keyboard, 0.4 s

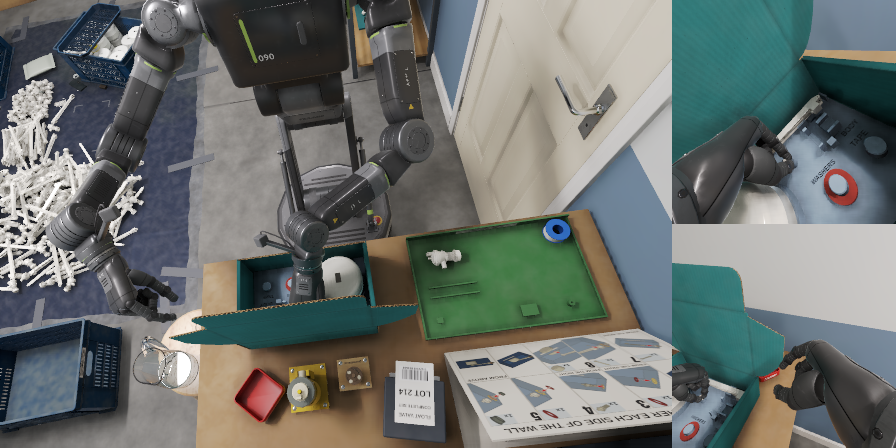R -414 715 179, 60 79 -9, 13 -20 -97, 5, tips 15 38 124, 21 80 126, 5 36 72, -9 33 67, -20 34 62. L -172 892 202, -1 100 -5, 15 5 99, 0, tips 15 -39 124, 17 -52 125, 6 -44 67, -10 -41 60, -21 -40 54. Base. Camera 1776, -10 90 42, 99 11 0

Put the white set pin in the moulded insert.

L> f2
